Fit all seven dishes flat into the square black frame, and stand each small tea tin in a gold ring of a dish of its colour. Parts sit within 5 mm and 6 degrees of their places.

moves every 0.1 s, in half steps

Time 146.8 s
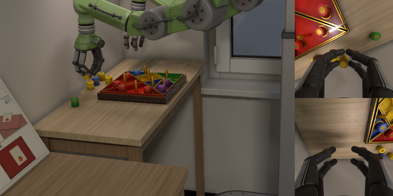C521 R476626742484598506465500406038t518473647i518527647m482526646r482473646e549594704 L438631676496600505422500438001t518512644i518495642m482481646r482519647e502582628

L573474510498566499500
L575484511498568499500
L573490513498570499500
L572494514498572499500
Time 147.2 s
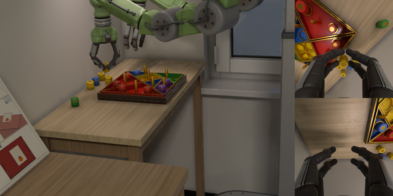C521 R476626742484598506465500406038t518473647i518527647m482526646r482473646e549594704 L453627678498600505402499483001t518512644i518494642m482481646r482519647e511583626

L571496516498572499500
L572498517501572498500
L574498519501574498500
L577500521498572499500
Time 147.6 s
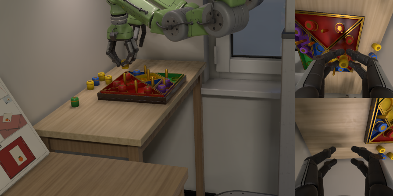C521 R476626742484598506465500406038t518473647i518527647m482526646r482473646e549594704 L467627682501600506404499529001t518512644i518494642m482481646r482519647e520583625

L577502521498566499500
L577504521500560500500
L572508520501556498500
L564520518501546498500
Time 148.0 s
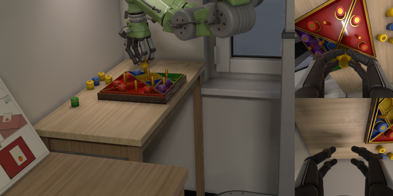C521 R476626742484598506465500406038t518473647i518527647m482526646r482473646e549594705 L485628687503600504433500574001t518512644i518494642m482481646r482519647e527583624

L549532513500536500500
L529540506500520500500
L510540501501508498500
L501524498
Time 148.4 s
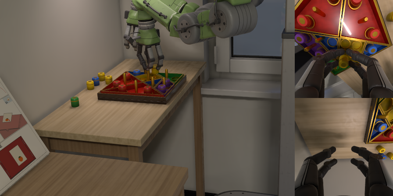C521 R476626742484598506465500406038t518473647i518527647m482526646r482473646e549594704 L492635689504600503446500584001t518512644i518494642m482481646r482519647e530586623

hold
hold
hold
hold
L500508497
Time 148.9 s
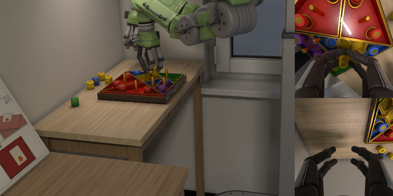C521 R476626742484598506465500406038t518473647i518527647m482526646r482473646e549594705 L492637689505600503447500585001t518512644i518494642m482481646r482519647e530587623

L501518496
L501518496
L501514498
L501510498
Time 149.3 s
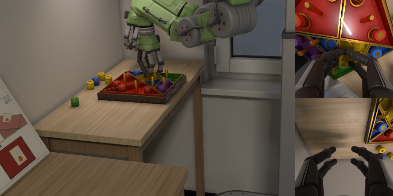C521 R476626742484598506465500406038t518473647i518527647m482526646r482473646e549594705 L492640689505600503447500584001t518512644i518494642m482481646r482519647e530588623

L501512498
L501510498
L501506498
hold
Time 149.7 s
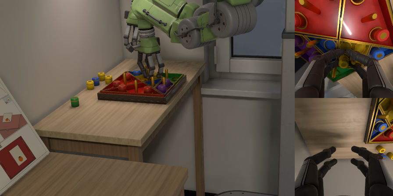C521 R476626742484598506465500406038t518473647i518527647m482526646r482473646e549594705 L492643689505600503447500585001t518512644i518494642m482481646r482519647e530589623

hold
hold
Lt500501500i500498500m500512496r500488495
L500500497t500507502i500491503m500504498r500496498
Lt500513503i500482504m500495500r500505500
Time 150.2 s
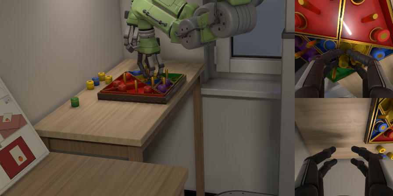C521 R476626742484598506465500406038t518473647i518527647m482526646r482473646e549594705 L492643689505600503447500585005t518513644i518492643m482481646r482519646e530590623

L501500498t500514503i500481504m500492500r500508500
Lm500492500r500508500
Li500488501r500505500
Lt500501500i500490502m500498500
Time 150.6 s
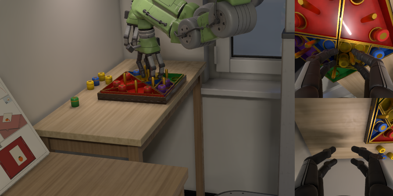C521 R476626742484598506465500406038t518473647i518527647m482526646r482473646e549594705 L492643689504600503447500585033t518527647i518478645m482472646r482527646e530589623

Li500490502
Li500490502
Li500489502
L501500496
L502492494i500489503
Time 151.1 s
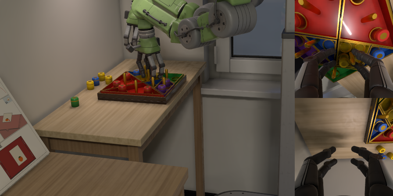C521 R476626742484598506465500406038t518473647i518527647m482526646r482473646e549594705 L492643689505600503447500585042t518527647i518469647m482472646r482527646e530589623

L501480498500498500500i500497501
L495462503502484504500i500504500
L488452508503468508500i500506499
L475456513506456511500i500506499
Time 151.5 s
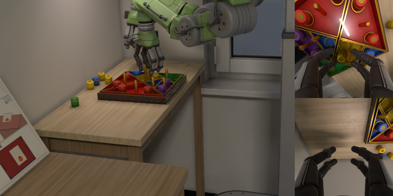C521 R476626742484598506465500406038t518473647i518527647m482526646r482473646e549594704 L490635690500600505434496575040t518527647i518471647m482472646r482527646e530588623

L465464520508450512500
L456474523510444513500
L451482524512440513500
L449488522517438514500
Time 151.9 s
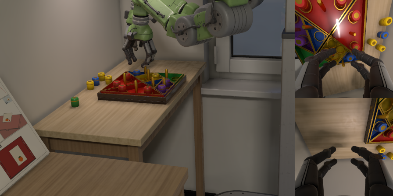C521 R476626742484598506465500406038t518473647i518527647m482526646r482473646e549594704 L481631695489599509412486546038t518527647i518473647m482472646r482527646e528588626

L450490521521436513500
L449490519524432512500
L447494518525432511500
L447496518528432511500
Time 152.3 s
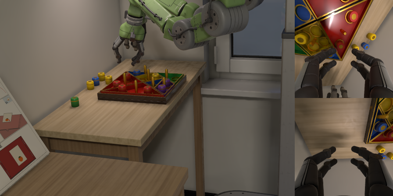C521 R476626742483598506465500406038t518473647i518527647m482526646r482473646e549594704 L468629701473595517404474490038t518527647i518473647m482472646r482527646e526591629

L449498517532434509500
L450500515535436509500
L451504514536438507500
L453510512534442506500
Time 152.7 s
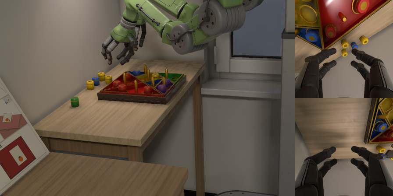C521 R476626742484598506465500406038t518473647i518527647m482526646r482473646e549594704 L456630705458588523422478442038t518527647i518473647m482472646r482527646e525595629

L457518510536448504500
L464526506534454503500
L472532502531460503500
L483534501527466502500
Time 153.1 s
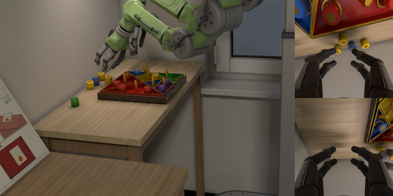C521 R476626742484598506465500406038t518473647i518527647m482526646r482473646e549594704 L448635707448581527446494416038t518527647i518473647m482472646r482527646e525599628

L493532496521474503500
L498520496511486502500
hold
hold
hold
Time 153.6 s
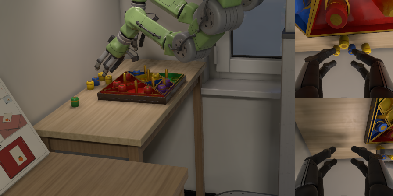C521 R476626742484598506465500406038t518473647i518527647m482526646r482473646e549594704 L447639707445579528454500411038t518527647i518473647m482472646r482527646e526601626

L503512497t500494500i500506500m500505500r500495500
L503524497501500498500t500490500i500510500m500510500r500489500
L503524497t500497499i500504499m500504499r500496499
L501516498t500494498i500510497m500509498r500490498
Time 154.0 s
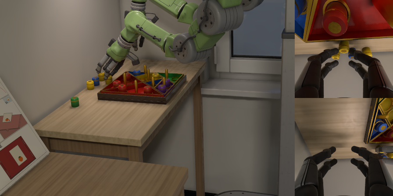C521 R476626742484598506465500406038t518473647i518527647m482526646r482473646e549594704 L448643706446579529454500411024t518520647i518480647m482479646r482520646e526602626

L501510498t500499500i500501500m500502500r500498500
L501506498t500501501i500499501m500502501r500497501
Lm500502502
Lt500498499i500505498m500502499r500498499
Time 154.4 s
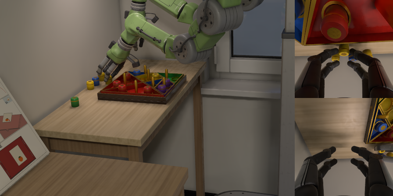C521 R476626742484598506465500406038t518473647i518527647m482526646r482473646e549594704 L448645707446579529454500411026t518521647i518479647m482481646r482518646e526602626

Lt500492498i500511497m500508497r500491497
Lt500489496i500515495m500512495r500487495
hold
L501494498t500490497i500514496
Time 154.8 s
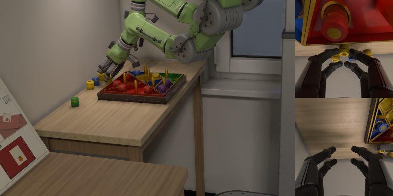C521 R476626742484598506465500406038t518473647i518527647m482526646r482473646e549594704 L448645707446579529454500411022t518519646i518481646m482490643r482508643e526602626

L500480497
L503464497m500502500r500498500
L511450496
L525442492
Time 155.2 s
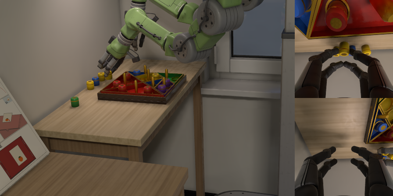C521 R476626742484598506465500406038t518473647i518527647m482526646r482473646e549594704 L449638706446579529454500411022t518519647i518481647m482492643r482506643e526601626

L551450483
L578466477
L593482475
L593492475
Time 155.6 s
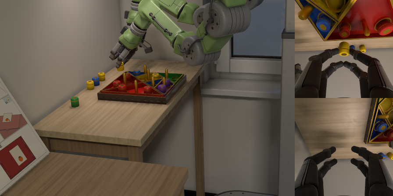C521 R476626742484598506465500406038t518473647i518527647m482526646r482473646e549594704 L463630702446579529454500411022t518519647i518481647m482492643r482506643e534603620

L583502477
L569508481
L551518486
L535524490
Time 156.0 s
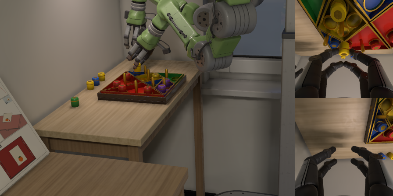C521 R476626742484598506465500406038t518473647i518527647m482526646r482473646e549594705 L478632698446579529454500411022t518519647i518481647m482492643r482506643e541606613

L518518494
hold
hold
hold
L503508497
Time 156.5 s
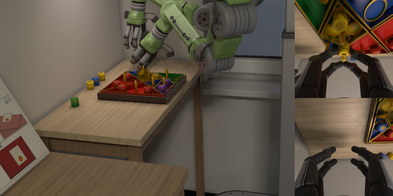C521 R476626742484598506465500406038t518473647i518527647m482526646r482473646e549594705 L480634698446579529454500411022t518519647i518481647m482492643r482506643e542607611

L503516497
L503518497
L501514498
L501512498
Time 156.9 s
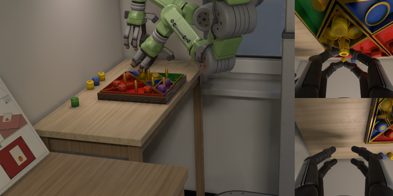C521 R476626742484598506465500406038t518473647i518527647m482526646r482473646e549594705 L480638698446579529454500411022t518519647i518481647m482492643r482506643e542608610

L501510498
L501508498
L501506498
hold
